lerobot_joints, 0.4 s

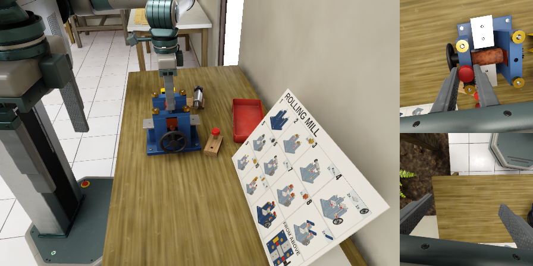R joints 11 108 6 125 -65 94 -145, 368 -477 1139, 0 0 -100, 0 100 0, 128. L joints 93 5 -88 103 93 -92 107, 490 -97 998, 0 0 -100, -16 99 0, 29. Torso joints 706. Base. Camera 593 -789 1424, -1 79 -62, 100 2 0
{"right_j1.pos": 11.4, "right_j2.pos": 108.4, "right_j3.pos": 6.4, "right_j4.pos": 125.5, "right_j5.pos": -64.8, "right_j6.pos": 93.7, "right_j7.pos": -144.6, "right_grip.pos": 100, "left_j1.pos": 93.1, "left_j2.pos": 4.9, "left_j3.pos": -87.8, "left_j4.pos": 102.7, "left_j5.pos": 93.1, "left_j6.pos": -91.7, "left_j7.pos": 106.9, "left_grip.pos": 22, "t1.pos": 706.3, "forward.pos": 0.0, "left.pos": 0.0, "turn_left.pos": 0.0}

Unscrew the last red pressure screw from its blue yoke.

{"right_j1.pos": 11.5, "right_j2.pos": 108.3, "right_j3.pos": 6.4, "right_j4.pos": 125.5, "right_j5.pos": -64.8, "right_j6.pos": 93.8, "right_j7.pos": -144.6, "right_grip.pos": 100, "left_j1.pos": 93.5, "left_j2.pos": 4.8, "left_j3.pos": -88.3, "left_j4.pos": 102.6, "left_j5.pos": 93.6, "left_j6.pos": -91.4, "left_j7.pos": 156.2, "left_grip.pos": 18, "t1.pos": 706.2, "forward.pos": 0.0, "left.pos": 0.0, "turn_left.pos": 0.0}
